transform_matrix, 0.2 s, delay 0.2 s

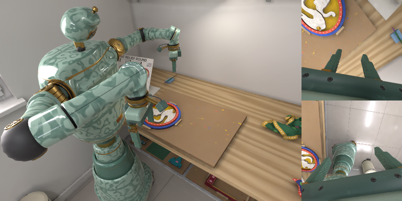R 416 -228 1146, 0 0 -100, 0 -100 0, 110. L 353 414 1053, -1 -1 -100, -21 98 0, 50. Base. Camera 648 -634 1597, -35 74 -58, 93 34 -13
right matrix: 1.000 -0.001 0.001 0.416 -0.001 -1.000 0.000 -0.228 0.001 0.000 -1.000 1.146; gripper: 0.110
left matrix: -0.978 -0.209 -0.014 0.353 -0.209 0.978 -0.006 0.414 0.015 -0.003 -1.000 1.053; gripper: 0.050
base: 0.000 0.000 0.000

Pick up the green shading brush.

left matrix: -0.697 -0.715 -0.050 0.352 -0.716 0.698 0.001 0.449 0.034 0.036 -0.999 1.031; gripper: 0.057
base: 0.000 0.000 -0.001
